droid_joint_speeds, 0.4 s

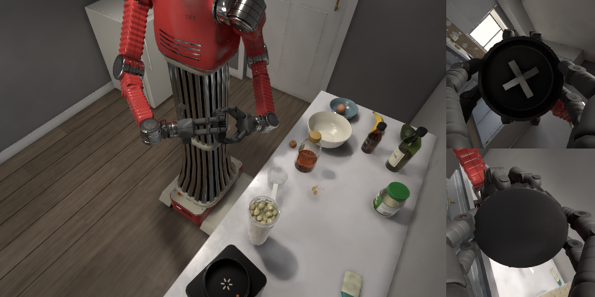R joints 44 -12 -68 58 120 -77 -50, 255 295 247, -75 65 -11, 37 55 75, 89, tips 19 -53 147, 18 52 147, -18 54 147, -18 -53 147. L joints -40 -12 36 112 138 -74 19, 242 305 242, 83 -36 42, -55 -52 65, 89, tips 19 52 147, 18 -53 148, -18 -53 147, -18 54 147. Torso joints 694. Camera 813 714 975, -51 -37 -78, -58 81 0

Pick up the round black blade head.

[0.00, 0.00, 0.00, 0.01, 0.00, 0.01, 0.01, 0.41, 0.000, 0.000, 0.000, 0.000, 0.000, 0.000, 0.000, 0.000, 0.000, 0.000, 0.000, 0.000, 0.00, 0.00, 0.00, 0.00, 0.00, 0.00, 0.00, 0.22, 0.001, 0.096, 0.009, -0.005, -0.136, 0.025, -0.005, -0.136, 0.025, -0.005, 0.139, 0.022, 0.000]
